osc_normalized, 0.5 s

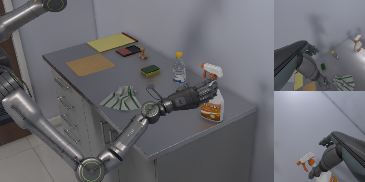R 797 -508 236, 94 35 0, 33 -87 38, 110, tips 18 -9 148, 25 116 151, 5 121 149, -15 121 145, -34 121 124. L 698 -130 576, 0 0 -100, -100 0 0, 114, tips 18 13 147, 25 -124 148, 5 -124 149, -15 -125 145, -33 -123 122. Camera -94 -1542 991, 43 75 -50, 85 -53 -7

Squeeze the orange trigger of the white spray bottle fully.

[0.138, 0.049, -0.011, 0.000, 0.000, 0.000, -0.94, 0.000, 0.000, 0.000, 0.000, 0.000, 0.000, 0.000, 0.000, 0.000, 0.000, 0.000, 0.000, 0.000, 0.000, 0.000, 0.000, -0.001, 0.000, 0.000, 0.000, 0.000, -1.00, 0.000, 0.000, 0.000, 0.000, 0.000, 0.000, 0.000, 0.000, 0.000, 0.000, 0.000, 0.000, 0.000, 0.000, 0.000]
